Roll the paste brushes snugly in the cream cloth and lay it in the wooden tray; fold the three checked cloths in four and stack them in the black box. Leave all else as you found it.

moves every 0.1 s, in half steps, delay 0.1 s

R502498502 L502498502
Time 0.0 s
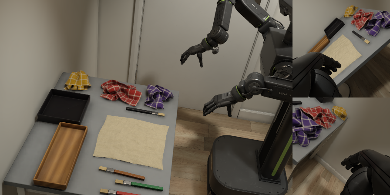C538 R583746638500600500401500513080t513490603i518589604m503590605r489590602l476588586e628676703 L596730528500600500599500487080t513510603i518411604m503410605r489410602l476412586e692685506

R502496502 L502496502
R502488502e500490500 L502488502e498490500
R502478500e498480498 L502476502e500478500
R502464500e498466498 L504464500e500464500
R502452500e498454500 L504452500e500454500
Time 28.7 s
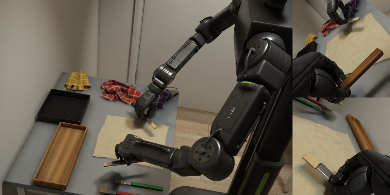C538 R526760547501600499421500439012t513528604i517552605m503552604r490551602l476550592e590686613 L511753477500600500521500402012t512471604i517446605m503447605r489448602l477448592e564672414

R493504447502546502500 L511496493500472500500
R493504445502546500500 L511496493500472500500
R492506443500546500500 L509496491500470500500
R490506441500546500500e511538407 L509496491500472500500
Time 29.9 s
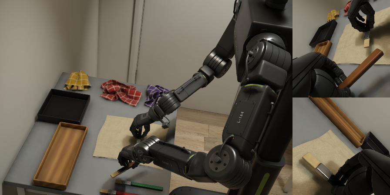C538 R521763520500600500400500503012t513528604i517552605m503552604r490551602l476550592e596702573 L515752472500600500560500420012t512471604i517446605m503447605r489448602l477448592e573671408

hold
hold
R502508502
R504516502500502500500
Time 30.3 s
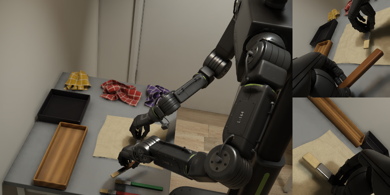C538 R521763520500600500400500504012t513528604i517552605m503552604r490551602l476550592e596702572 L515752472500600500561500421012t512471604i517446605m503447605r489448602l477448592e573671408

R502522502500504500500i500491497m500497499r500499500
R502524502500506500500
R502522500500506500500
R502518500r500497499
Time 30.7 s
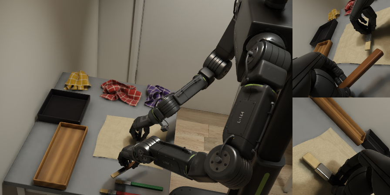C538 R521766520500600500400500506012t513528604i518552605m503552604r490552602l476550592e596702571 L515752472500600500561500421012t512471604i517446605m503447605r489448602l477448592e573671408

R502516500500504500500
R502514502
R502510502
R502508502
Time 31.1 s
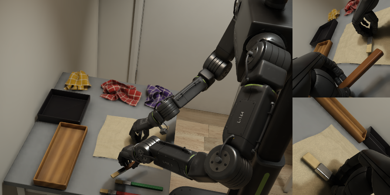C538 R521769520500600500400500508012t513528604i518552605m503552604r490551602l476550592e596702569 L515752472500600500561500421012t512471604i517446605m503447605r489448602l477448592e573671408

R502506502
R502504502
hold
hold
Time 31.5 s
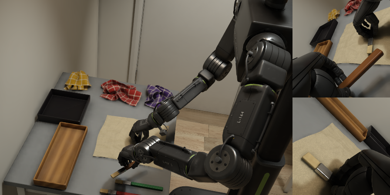C538 R521770520500600500400500509012t513528604i518552605m503552604r490551602l476550592e596702569 L515752472500600500561500421012t512471604i517446605m503447605r489448602l477448592e573671408

hold
Rt500507498i500496499m500498499r500499500
Rt501500500i500499500m500499500r500499500
Rt500499500i500501500m500501500r500501500l500501500
Rt500499500i500502500m500502500r500502500l500502500
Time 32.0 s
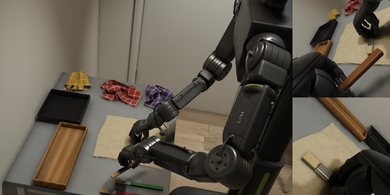C538 R521771520500600500400500509014t513526604i518553605m503552604r490551603l476550592e596702569 L515752472500600500561500421012t512471604i517446605m503447605r489448602l477448592e573671408

Rt499499500i500503500m500503500r500503500l500503500
Rt500498500i500503500m500503500r500503500l500504500
Rt500497500r500504500l500504500
Rt500497500i500502500m500502500r500504500l500507500
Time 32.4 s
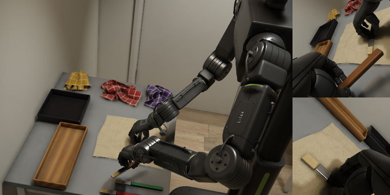C538 R521771520500600500400500509019t513524604i518556605m503556604r490555603l476554592e596702569 L515752472500600500561500421012t512471604i517446605m503447605r489448602l477448592e573671408

Rt500497500m500502501
R502500500
Lm500502500r501504498
hold
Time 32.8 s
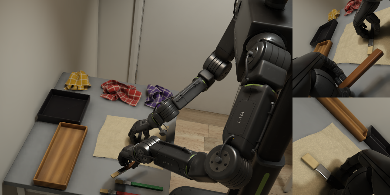C538 R521771520500600500400500509023t513521604i518557605m503558605r490558603l476560592e596702569 L515752472500600500561500421012t512471604i517446605m503447605r489448602l477448592e573671408

hold
hold
R502486502 Li501509497m500502499r500502499
R504474504
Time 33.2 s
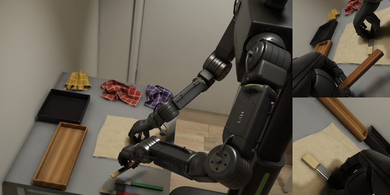C538 R521771520500600500400500509024t513521604i518557605m503558605r490558603l476560592e596702569 L515752472500600500561500421012t512471604i517446605m503446605r490448602l477448592e573671408

R503464506
R503462506
R503462508
R503464508500498500500t500499500i500502500m500501500r500501500l501501500
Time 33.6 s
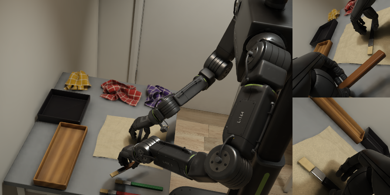C538 R521766520500600500400500509024t513521604i518557605m503558605r490558603l476560592e597702570 L515752472500600500561500421012t512471604i518447605m503446605r489447602l477448592e573671408

R506464517500492500500 L504498504500494500500
R512466525500482500500t500498500i500502500m500502500r500502500l500502500 L505498509500488500500
R518466540500476500500e509496571 L509500515500484500500
R527466555500472500500t500497500i500502500m500502500r500502500l500502500e513490588 L510500521500482500500
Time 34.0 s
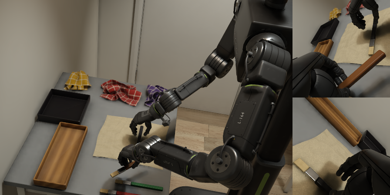C538 R522760523500600500400500503027t513520604i518559605m503559605r489560603l477561592e598702574 L515752473500600500564500423012t512471604i518447605m503446605r489447602l477448592e574671408

R533466570500472500500e518484600 L511500529500482500500
R538468578500472500500t500498500i500502500m500502500r500502499l500502500e526478607 L513500531500480502500t501486495i499508498m500503499
R542472585500472500500e527470611 L515502536500480502500
R544476585500472500500t500498500i500502500m500502500r500502500l500502500 L516504538500480502500
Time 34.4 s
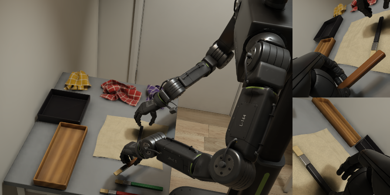C538 R527755533500600500401500488031t512517604i518562605m503561605r489562602l477563592e601700589 L516752477500600500571500430012t512471604i518447605m503446605r489447602l477448592e577676410

R544480583500470500500l500502500 L514504542500480500500
R542486581500470500500t500498500m500502500 L514504544498480500500
R539492576500472500500m500501500r500501500 L513504548498478500500
R537496572498474500500i500501500m500501500r500501500l500501500 L515506550500476500500
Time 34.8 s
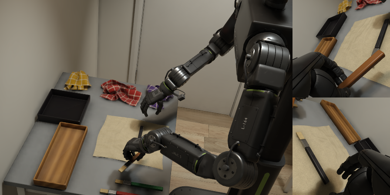C538 R534752546500600500404500472035t512516604i518563605m503563605r489563602l477565592e605694606 L518753483500600500578500438012t512471604i518447605m503446605r489447602l477448592e582682415

R535498570498474500500 L516508558500476502500
R535498570500474500500t500499500m500501500r500501500l500501500 L518510564500474502500
R535498570500476500500 L519512572500474500500
R533498568500476500500t500499500i500501500r500501500l500501500 L517514574500474500500
